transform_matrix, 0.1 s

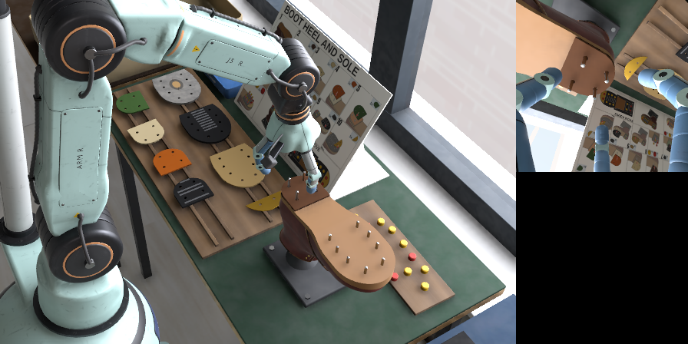R 377 -13 1055, 12 7 -99, -1 100 7, 91, tips 0 -56 147, 46 26 147, -45 26 147. Base. Camera -129 -738 1947, 35 60 -72, 86 -50 1
matrix: -0.993 -0.015 0.121 0.377 -0.007 0.998 0.069 -0.013 -0.122 0.068 -0.990 1.055; gripper: 0.091; thumb: 0.000 -0.056 0.147; index: 0.046 0.026 0.147; middle: -0.045 0.026 0.147
base: 0.000 0.000 0.000

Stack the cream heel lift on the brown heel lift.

matrix: -0.994 -0.098 0.045 0.364 -0.097 0.995 0.025 0.042 -0.047 0.021 -0.999 1.057; gripper: 0.090; thumb: 0.000 -0.054 0.147
